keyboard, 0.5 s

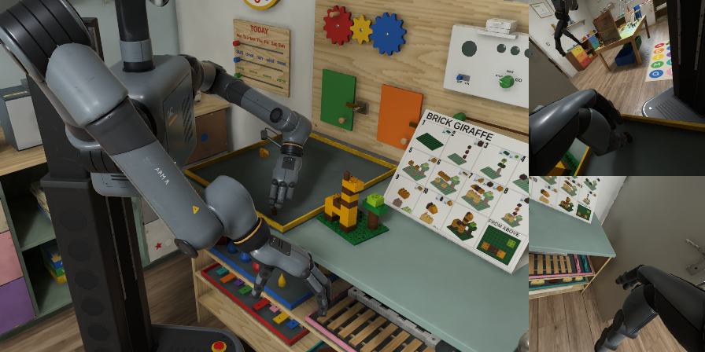R 36 593 672, 0 100 0, 99 0 -12, 96, tips 17 -13 122, 29 106 123, 6 107 125, -18 107 121. L 24 712 1198, -16 99 0, 12 2 99, 16, tips 16 -31 123, 25 -63 125, 6 -63 124, -13 -40 67. Base. Camera 1464, -1 47 89, 100 1 0

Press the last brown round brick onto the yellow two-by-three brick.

L> d1 w1 z14 thumb 0 8 0 index 1 -7 0 middle 0 -7 1
